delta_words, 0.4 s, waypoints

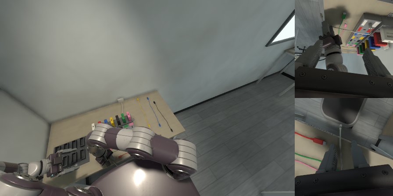R -261 887 174, 21 97 -14, -56 0 -83, 34. L -424 719 153, 55 73 40, -47 -13 88, 94. Base. Camera 911, 0 75 66, 100 0 0

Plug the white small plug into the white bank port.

R down 4 tipaway 0 close 34 L right 0 B500500500
